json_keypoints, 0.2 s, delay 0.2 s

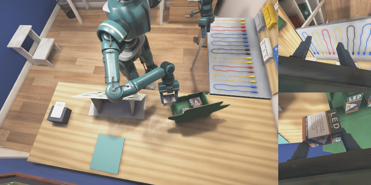R 464 -312 190, 35 -45 -82, 79 62 0, 70. L 467 201 255, 32 -16 -93, 11 99 -13, 62. Base. Camera 552 -628 1035, -30 29 -91, 85 51 -11
{"right": {"points": [422.3, -258.0, 289.0, 428.3, -339.5, 190.3, 499.3, -284.1, 189.9]}, "left": {"points": [428.4, 219.7, 367.0, 471.5, 241.3, 249.7, 462.9, 160.5, 260.3]}, "base": [0.0, 0.0, 0.000]}

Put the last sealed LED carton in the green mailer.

{"right": {"points": [485.0, -203.5, 238.3, 498.2, -282.1, 139.2, 561.4, -226.4, 139.3]}, "left": {"points": [428.8, 219.8, 366.7, 471.8, 241.3, 249.4, 463.2, 160.5, 260.1]}, "base": [0.1, 0.1, 0.000]}
